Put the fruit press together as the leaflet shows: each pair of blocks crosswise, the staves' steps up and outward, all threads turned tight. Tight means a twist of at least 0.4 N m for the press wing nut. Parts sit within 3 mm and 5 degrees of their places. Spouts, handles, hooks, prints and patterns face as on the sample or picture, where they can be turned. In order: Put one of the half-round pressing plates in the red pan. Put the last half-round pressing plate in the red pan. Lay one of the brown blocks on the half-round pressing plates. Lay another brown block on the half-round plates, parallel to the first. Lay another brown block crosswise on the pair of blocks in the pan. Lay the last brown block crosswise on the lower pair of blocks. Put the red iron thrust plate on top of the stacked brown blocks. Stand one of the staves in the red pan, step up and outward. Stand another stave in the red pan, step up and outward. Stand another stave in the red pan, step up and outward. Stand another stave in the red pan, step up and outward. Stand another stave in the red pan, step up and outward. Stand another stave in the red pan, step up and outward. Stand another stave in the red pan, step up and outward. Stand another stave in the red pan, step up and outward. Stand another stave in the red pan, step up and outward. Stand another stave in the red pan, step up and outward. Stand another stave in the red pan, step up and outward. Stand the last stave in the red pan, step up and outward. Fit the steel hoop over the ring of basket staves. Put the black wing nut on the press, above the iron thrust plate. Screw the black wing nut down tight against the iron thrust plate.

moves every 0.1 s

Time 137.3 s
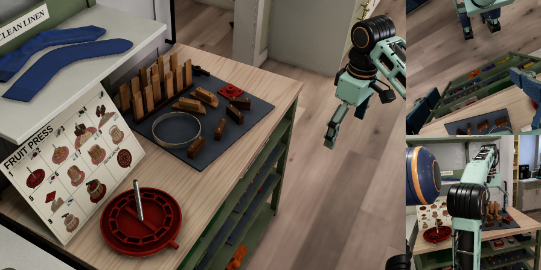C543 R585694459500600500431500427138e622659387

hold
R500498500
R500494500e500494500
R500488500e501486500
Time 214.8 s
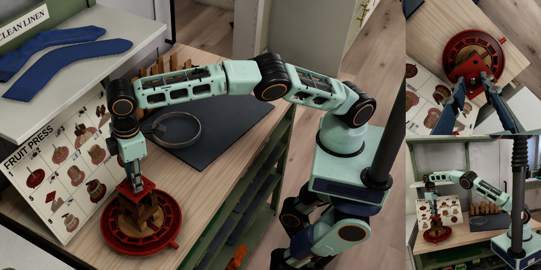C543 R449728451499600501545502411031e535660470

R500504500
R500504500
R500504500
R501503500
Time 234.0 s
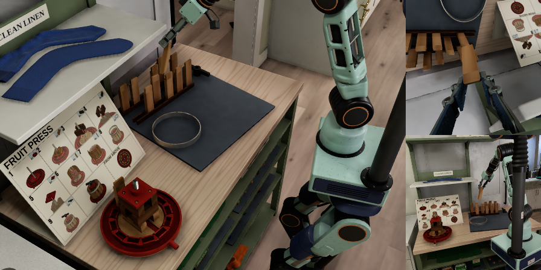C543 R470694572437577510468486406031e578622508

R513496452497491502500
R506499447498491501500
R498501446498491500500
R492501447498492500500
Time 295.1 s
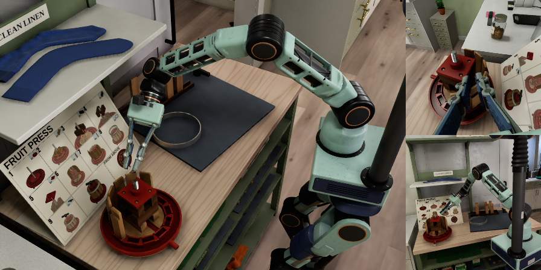C543 R446733474472559424404476516014e536648499

R526496545508496509500e518481511
R523497547510496508500e515485510
R521498549511496507500
R519499550511495506500
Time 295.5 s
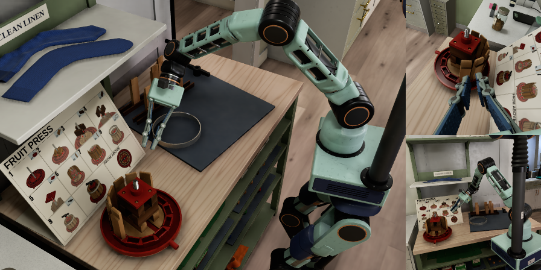C543 R457731494468565432408462507014e544641503

R517500550511495505500
R515501551511495504500
R514500550512495503500
R512500552512495502500e500500508
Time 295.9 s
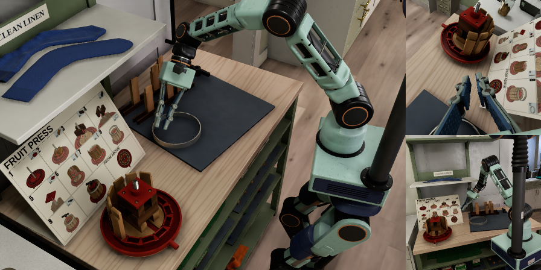C543 R465731516468574441410456493014e547638509

R511501552512495502528e497503508
R509502552512495501500
R507501552513495500500
R505500552513494500500
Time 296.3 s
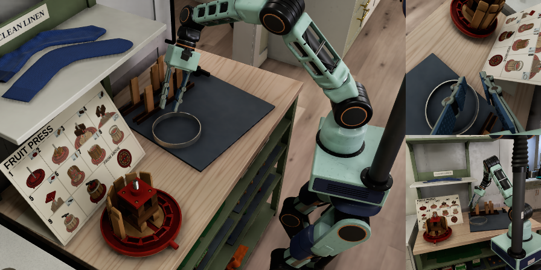C543 R469731539471584453412457478038e546640513

R503501553513494499500
R501501554514494498500
R499501553514494498500e487515512
R496501553514493498500e485518513
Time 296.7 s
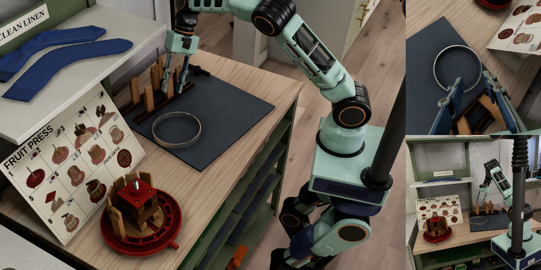C543 R471731563477592469414466462042e541645520

R493502553515493498500e485520515
R488503551516493499500e486521515
R485504549516492499500e486523515
R482505545516491499500e486524515
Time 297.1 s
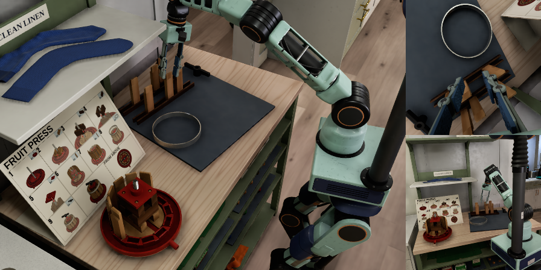C543 R467732586484598488419480445042e534655527

R479506542516490500500e487524514
R477506537515490501500e489524512
R475507534515490502500
R476507528513491503500
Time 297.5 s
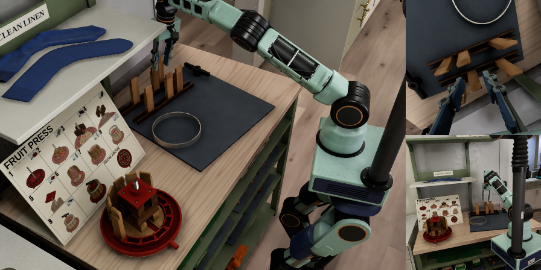C543 R459734601485599506427493432042e529667534

R480506521511492502500
R487504512507495502500
R494502504
hold
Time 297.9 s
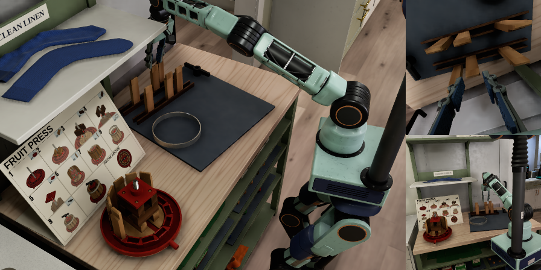C543 R451737609482597517434501425042e528672536

hold
R498508501
R497517502500501500500
R497521503
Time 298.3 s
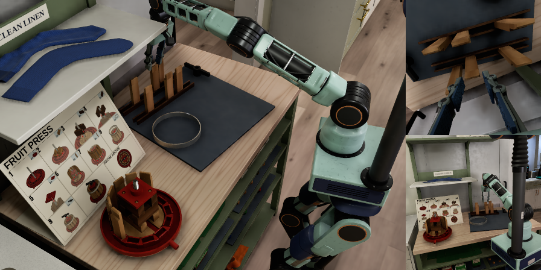C543 R451740609482597517434501425042e527673537

R497518503
R499510502
hold
hold
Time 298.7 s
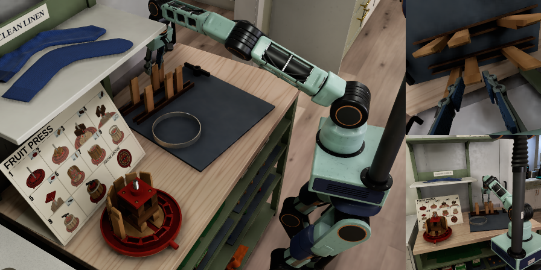C543 R450745610482597517434501425042e526676537

R499500500500500500460
R499501500500500500460
R500500500500500500460
hold
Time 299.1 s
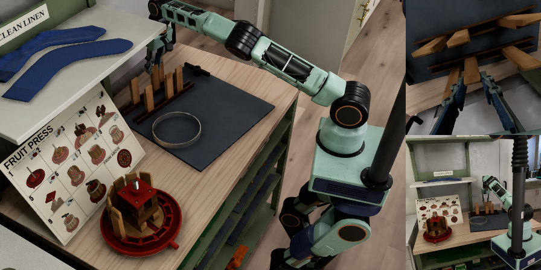C543 R450745610482597517434501425032e526676538

hold
hold
R500499500
R500490500
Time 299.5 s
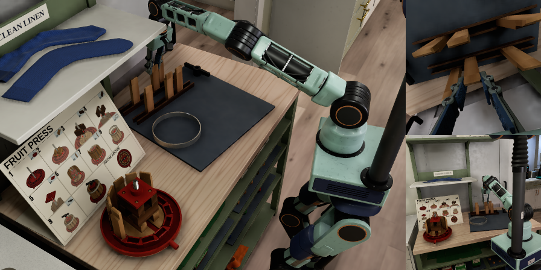C543 R450745610482597517434501425031e526676538

R501479499500499500500
R504469495501494500500
R507463490502488500500
R509459485503484500500
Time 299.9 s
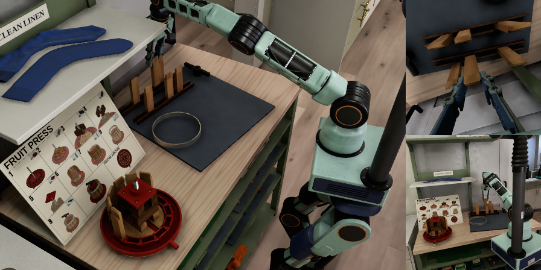C543 R451735609481597517439502421031e529668535

R511459482503482499500
R513461481503481498500e513471482
R514463479502481499500e514472482
R513468479502482499500
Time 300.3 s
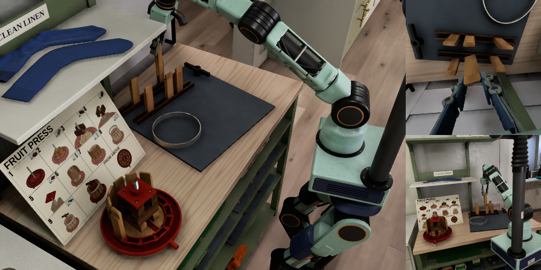C543 R457715600476596515466507406031e535654527

R513471479503482498500
R514474477502482498500
R515475476502482499500
R516478475502481499500
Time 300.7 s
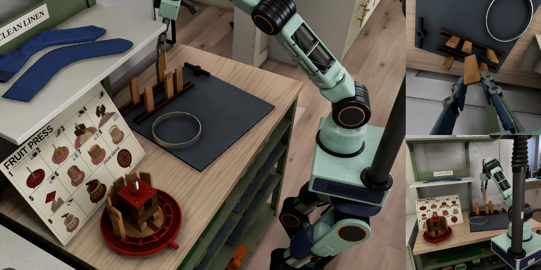C543 R462705591475596513490510401031e544643520

R516481474502481498500
R516484473502481498500
R516486472502481498500
R516488472502482499500
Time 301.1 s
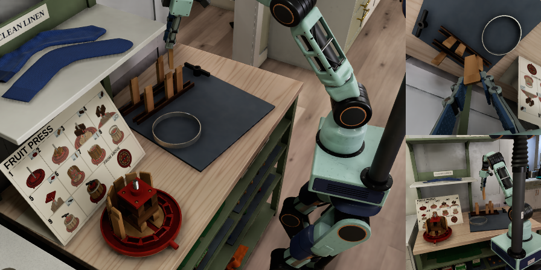C543 R470696578473596508522514404031e554634514

R515491472502482498500
R514493471502481498500
R514495470502481498500
R513496471502482498500
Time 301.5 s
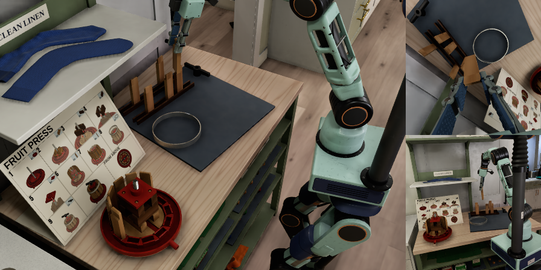C543 R476693565474596504549517415031e565627509

R512498471501482498500
R511500470501482498500
R510501469501482498500
R510502469502481498500
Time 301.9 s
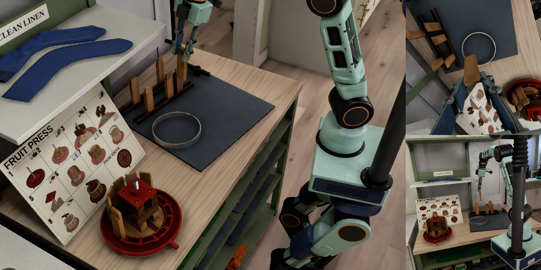C543 R481693551476597500571517432031e573624507

R508504469502481498500
R507505469501481498500
R506506467501481497500
R505507468501482497500
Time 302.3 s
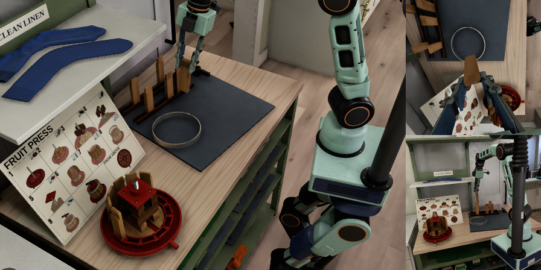C543 R484695537480598496588516456031e578622505

R504508468501482498500
R503509467501481498500
R502510468501481497500
R500511468501481497500
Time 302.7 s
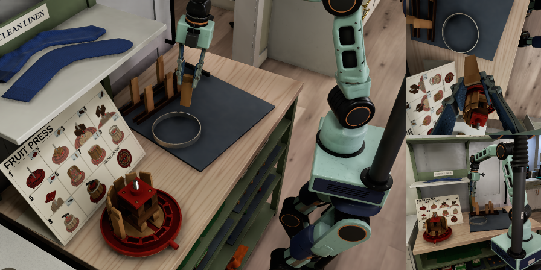C543 R485699523485599493598513483031e579622503

R499511467500481497500
R499511467500482498500e492503491
R498512467501482498500
R497514467501481498500
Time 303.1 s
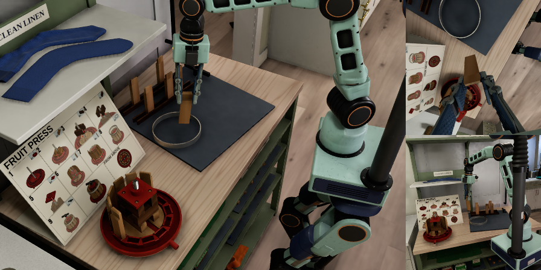C543 R484704508492599491599509512031e575623500

R496514468500481498500
R496514468500482497500
R495513467500482497500
R494515467500481498500
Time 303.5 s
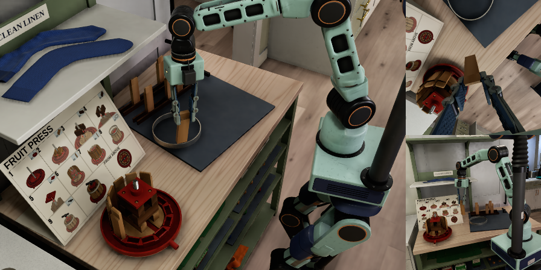C543 R482710496498599490593505536031e569626496

R494515468500481498500
R494515468499482498500
R494516467499482497500
R493516468499482497500
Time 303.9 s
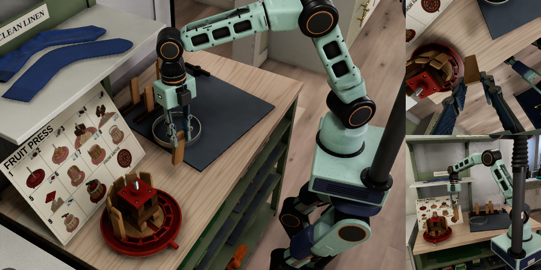C543 R479718480506599490577501564031e560630492

R493516469499481497500
R493517469499481498500
R492517469499482498500e479517484
R492517469499482497500
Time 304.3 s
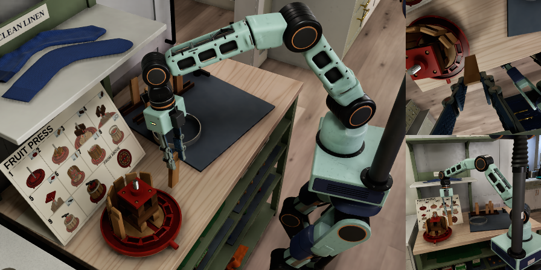C543 R475725466513599493556499583031e550638486

R492518468498481497500
R492518470498482497500
R492517471497483497500
R492515475498485497500
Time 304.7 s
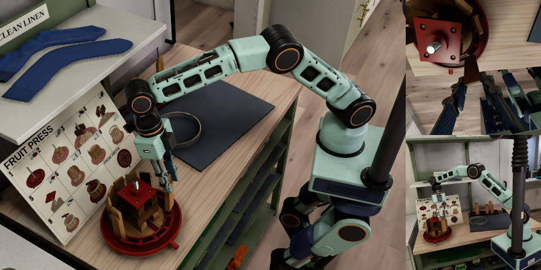C543 R471733452520598495530499595031e540649480

R494512481498488498500
R497507490
R500502498499499500500
hold
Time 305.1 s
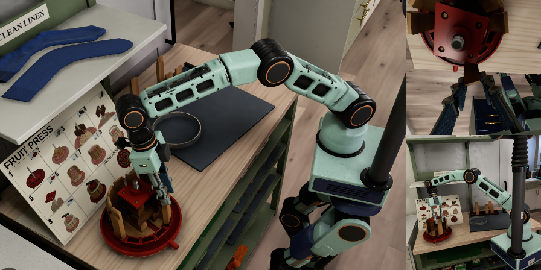C543 R470736447523597495519500598031e536655478

R500500500500500500500
hold
R499502500
R499503500500500499500
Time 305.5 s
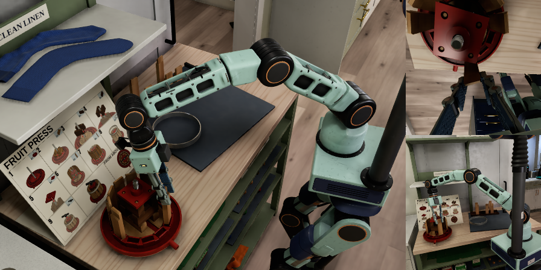C543 R469737447523597496519500598031e535655478

R500505500
R500505500
R500505500
R500505500
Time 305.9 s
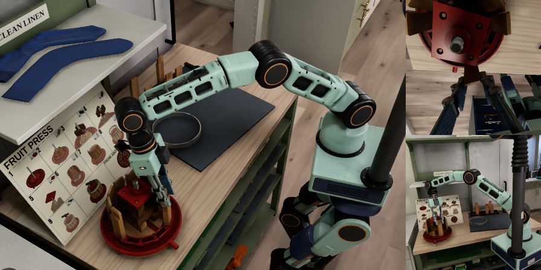C543 R469739447524597495519500598031e534656478

R500505500
R500504500
R500505500
R500505500
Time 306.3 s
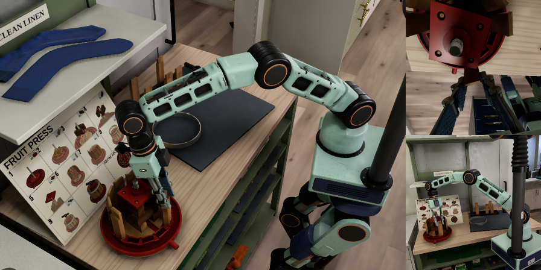C543 R469741447524597496519500598031e534656478

R500505500
R500505499
R500505499
R500505499
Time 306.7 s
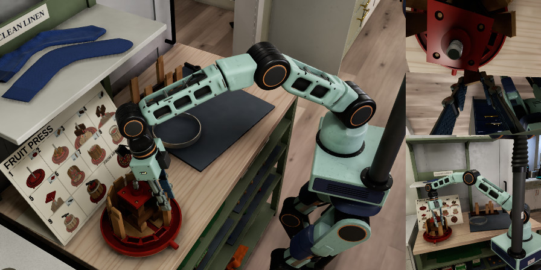C543 R469743447524597496519499598031e534657477

R500503500
hold
hold
R500501500500500500510
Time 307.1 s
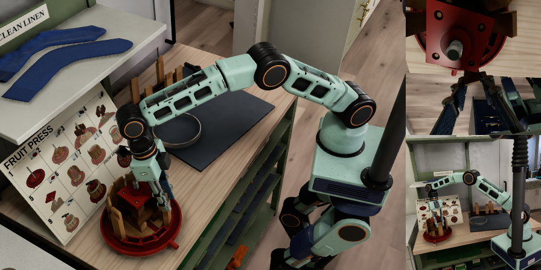C543 R469744447524597496519500598031e534657477

R500501500500500500508
hold
hold
R499494500
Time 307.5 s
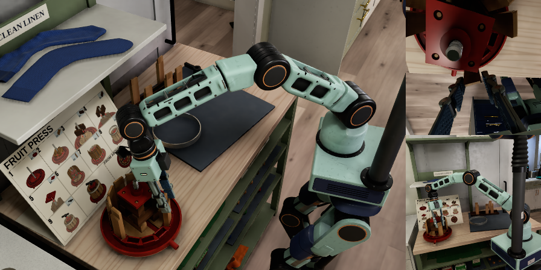C543 R469744447524597496519499598039e534657477

R496484501
R495479504500501500500
R497480509500504501500
R500482518499508501500
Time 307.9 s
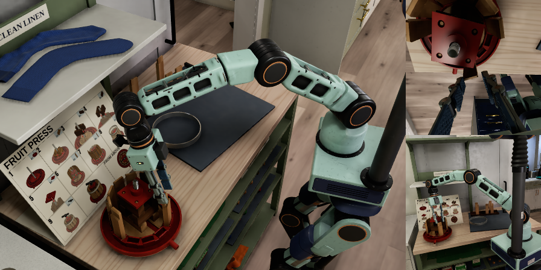C543 R468735450523597495523500597039e534655479

R503483530499513502500e516475515
R504487538498517503500e521471518
R506490539498518503500
R507494541498518502500
